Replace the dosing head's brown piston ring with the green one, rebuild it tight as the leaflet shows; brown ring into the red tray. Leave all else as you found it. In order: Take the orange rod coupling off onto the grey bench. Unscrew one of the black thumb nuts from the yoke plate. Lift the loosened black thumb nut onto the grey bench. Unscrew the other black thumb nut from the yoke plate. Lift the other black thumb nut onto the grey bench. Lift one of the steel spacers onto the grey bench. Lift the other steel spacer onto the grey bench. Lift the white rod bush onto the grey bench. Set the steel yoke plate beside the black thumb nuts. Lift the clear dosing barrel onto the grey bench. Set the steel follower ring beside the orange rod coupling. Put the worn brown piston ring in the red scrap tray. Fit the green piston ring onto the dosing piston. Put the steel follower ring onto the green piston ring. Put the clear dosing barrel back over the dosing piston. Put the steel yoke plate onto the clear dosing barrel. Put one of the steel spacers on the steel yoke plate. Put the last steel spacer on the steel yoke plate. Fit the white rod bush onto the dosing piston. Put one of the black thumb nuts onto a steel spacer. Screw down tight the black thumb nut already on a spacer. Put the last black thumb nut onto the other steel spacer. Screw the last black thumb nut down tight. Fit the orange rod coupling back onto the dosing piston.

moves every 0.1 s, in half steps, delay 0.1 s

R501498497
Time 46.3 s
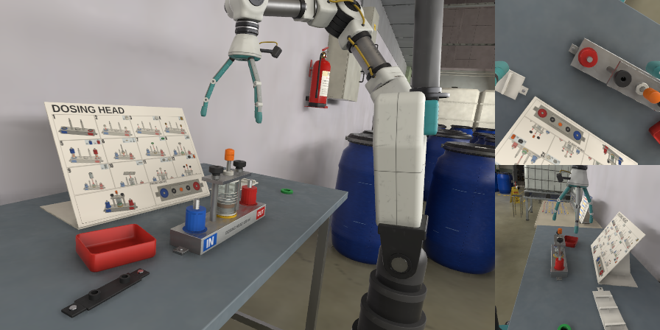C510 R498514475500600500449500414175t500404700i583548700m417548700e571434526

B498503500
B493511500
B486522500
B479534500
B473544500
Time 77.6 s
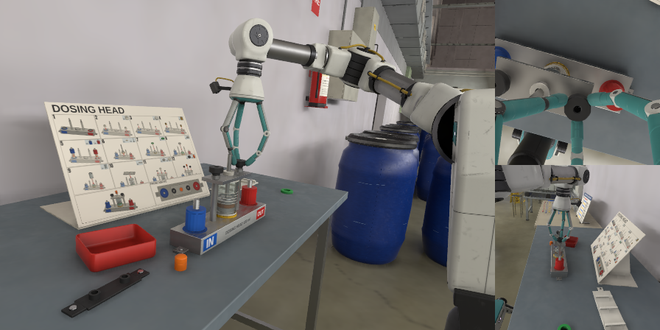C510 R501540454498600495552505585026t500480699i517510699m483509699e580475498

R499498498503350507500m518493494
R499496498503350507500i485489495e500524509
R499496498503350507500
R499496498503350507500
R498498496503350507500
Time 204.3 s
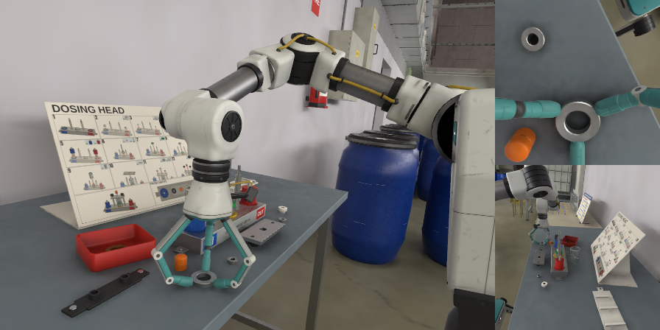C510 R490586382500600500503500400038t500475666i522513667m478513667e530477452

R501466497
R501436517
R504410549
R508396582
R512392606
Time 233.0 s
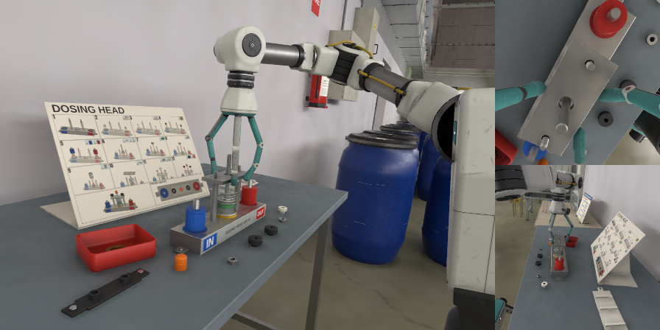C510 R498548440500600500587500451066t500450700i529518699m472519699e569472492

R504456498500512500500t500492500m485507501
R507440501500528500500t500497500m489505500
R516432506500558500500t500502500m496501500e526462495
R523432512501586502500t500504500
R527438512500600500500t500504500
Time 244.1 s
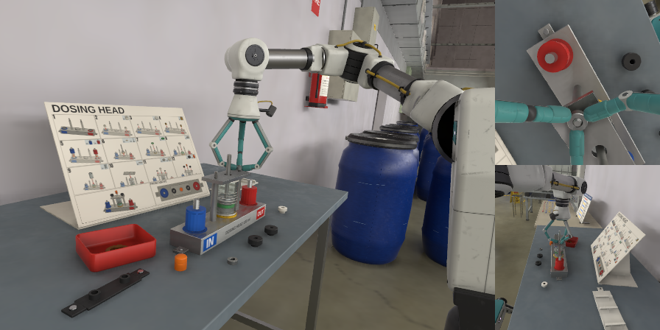C510 R501552454500600500502500400015t500486666i512507667m487507667e578470496

hold
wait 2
Rt500502500i498499499m502499499
R501500497500498500500t500500501i499500500m500500501
Rt500499500i501500500m499500500
R501498497500500500500t500498500i501501500m499501500
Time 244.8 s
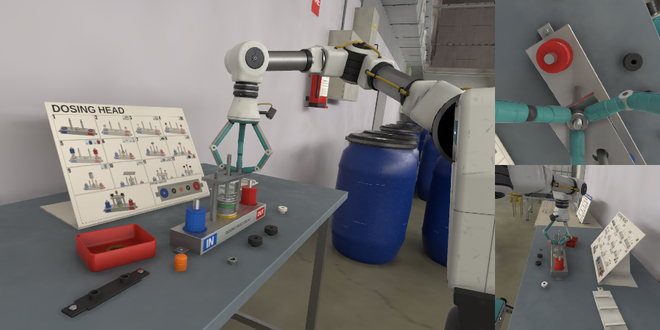C510 R500553454500600500503500400016t500486666i513507667m487507667e578471496

R501486497t500497500i502501500m498501500
R501466497t500497500i503501500m497501500
R500428496t500494500i506503500m494503500
R502400484t500495501m496503500e508460483
R500402445e493448470
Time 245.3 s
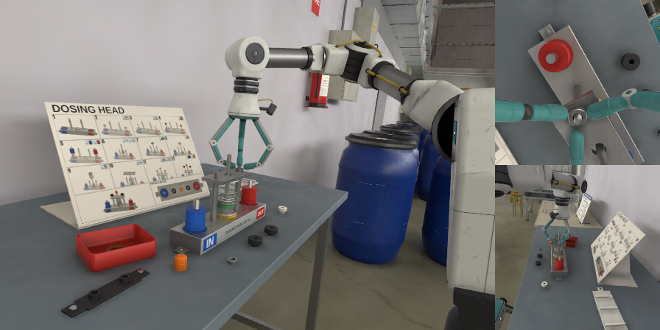C510 R501549454500600500503500400025t500481666i517509667m483509667e579469495

R501430399e469452459
R501482364
R500532351
R502578359
R502606370
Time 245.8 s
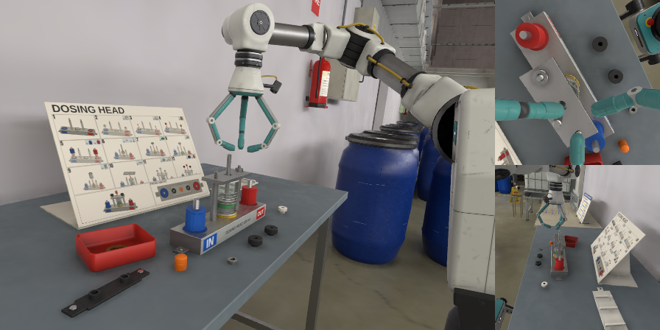C510 R500539433500600501503501400032t500478667i520511667m481511667e569461486

R503620378
R503626383
R502626385e410536445
R503620392
R504606415
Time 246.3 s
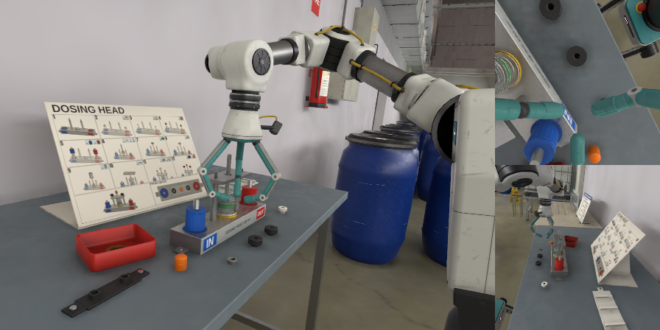C510 R501561412500600501502501400032t500478667i520511667m481511667e554466478

R503586442
R502554471
hold
R502508495
hold
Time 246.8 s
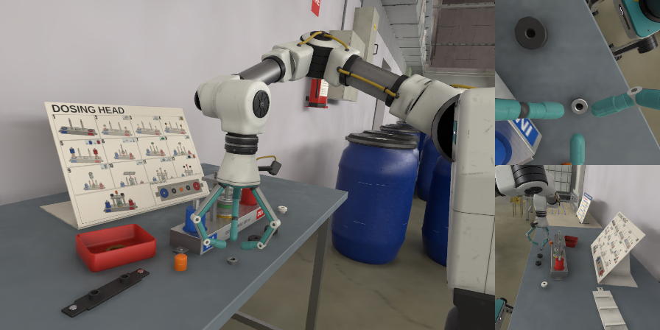C510 R501577400500600500503500400032t500478667i520511667m481511667e544471470

hold
hold
hold
R501510497
R499524498
R499536498
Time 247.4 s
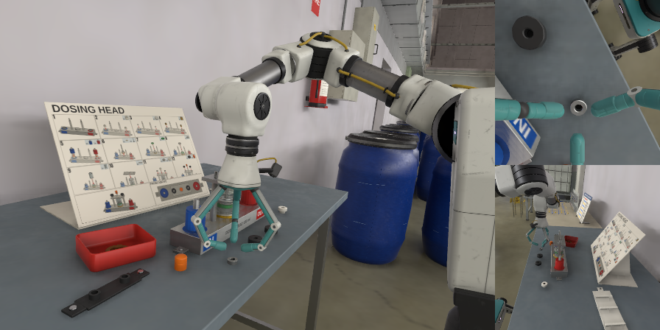C510 R501579400500600500503500400032t500478667i520511667m481511667e544472471

R499540498
R501536497
R501528497
R501516497
hold
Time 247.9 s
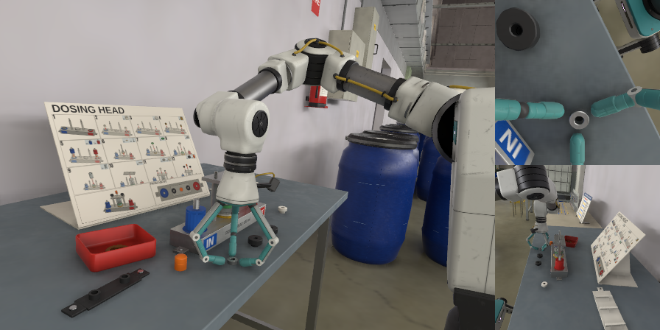C510 R501586400500600500503500400032t500478667i520511667m481511667e542476470

Rt500499501
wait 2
Rt500504501i496498500m504498500
hold
Rt500504501i496498500m504498500
Rt500504501i496498500m504498500
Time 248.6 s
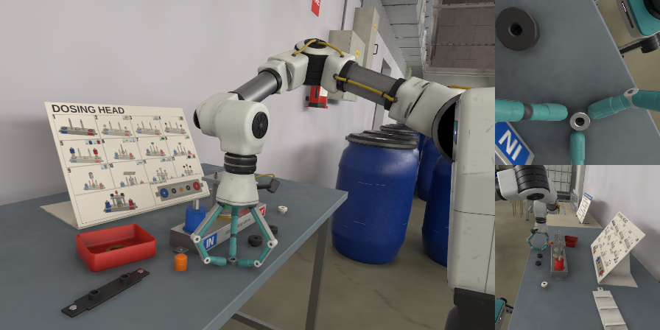C510 R501586401500600500503500400024t500482667i516509667m484509667e542476470

Rt500504501i496498500m504498500
Rt500504501i496498500m504498500
Rt500499501i499500500m501500500
Rt500501499i497499498m503498498
Rt500503497i494497496m506497496
Rt500504498
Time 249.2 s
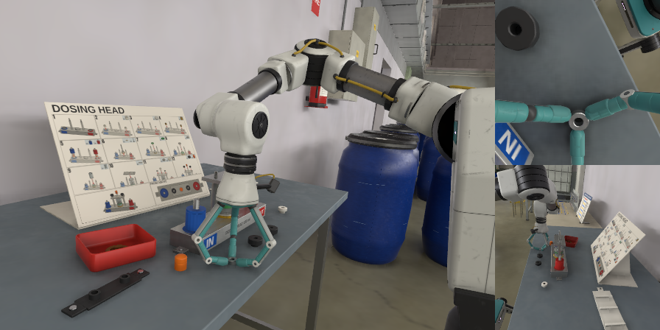C510 R501586400500600500503500400017t500486666i514507667m487507667e542476470

R501486497
R501460497i495498498m505498498
R500422500
R498382505
R489362525
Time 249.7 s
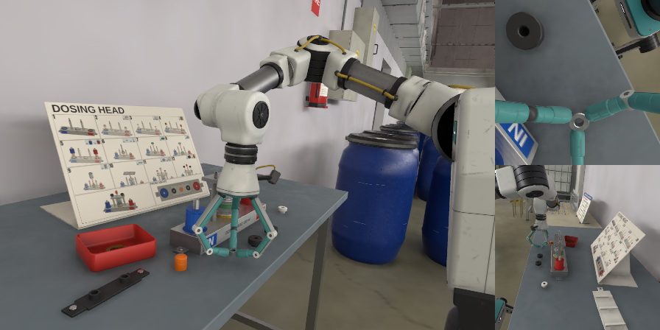C510 R501579400500600500503500400016t500487666i513507667m487507667e543474470

R478356554
R465366583
R455378607
R451390618
R449400623e549484531
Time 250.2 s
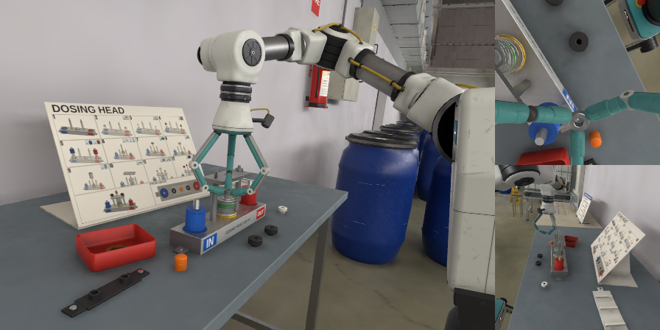C510 R494551417500600500503500400016t500487666i513507667m487507667e557464479

R456434604
R471484568
R486520532
R495526509
R498514501
